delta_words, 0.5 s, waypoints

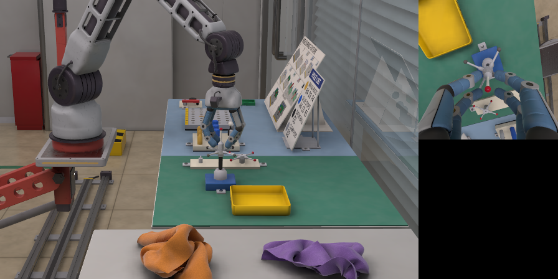R 41 533 1766, 0 100 0, -96 0 29, 21, tips 19 -19 146, 18 19 146, -18 19 146, -18 -18 146. Camera 1534, 0 29 96, 100 -1 0

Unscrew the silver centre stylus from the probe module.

R close 11t500506500i500494500m500493500r500506500
